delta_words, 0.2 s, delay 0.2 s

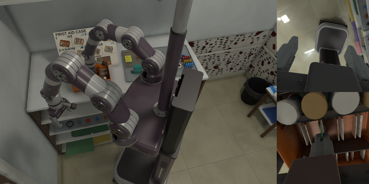R -294 1108 973, 0 100 1, -24 -1 97, 3. L -374 956 553, 0 100 0, 36 0 93, 94. Base. Camera 1168, 2 80 61, 100 -2 0

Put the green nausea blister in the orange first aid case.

R right 1 down 3 close 3 L right 0 B500500500
